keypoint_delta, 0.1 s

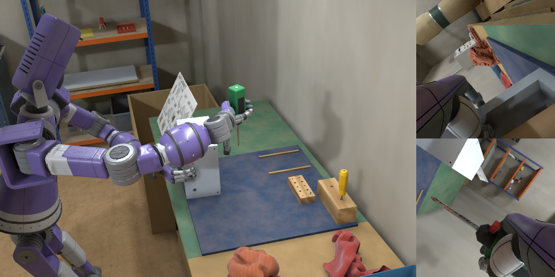R 94 699 1421, 85 7 52, -53 5 85, 0, tips 16 43 121, 21 62 122, 4 46 122, -12 53 118. L -127 1030 1559, 99 3 13, -13 -1 99, 9, tips 14 -31 124, 20 -55 125, 1 -55 125, -12 -55 121. Base. Camera 1999, -3 49 87, 100 6 0

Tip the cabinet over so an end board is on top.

R500499500499501500499501500t501534481i500496499m501488494r500501500 L500499500501500491499500508t508453471i499529484m504516492r501506497 B500500500
